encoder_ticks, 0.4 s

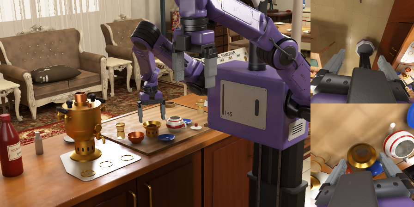R joints 135 14 -86 136 80 -58 -6, 81 -538 1019, 0 1 -100, -89 46 1, 94. L joints 140 -3 20 25 55 -156 79, 560 170 1409, 0 0 -100, 0 -100 0, 94. Torso joints 826. Base. Camera 1360 912 1684, -64 -71 -29, -74 68 -3
3585,2212,1066,3591,2961,1385,1978,94,3642,2017,2271,2330,2679,271,2945,94,826,0,0,2048

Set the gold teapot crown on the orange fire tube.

3585,2230,1086,3589,2975,1410,1959,94,3642,2017,2272,2329,2680,269,2947,94,826,0,0,2048
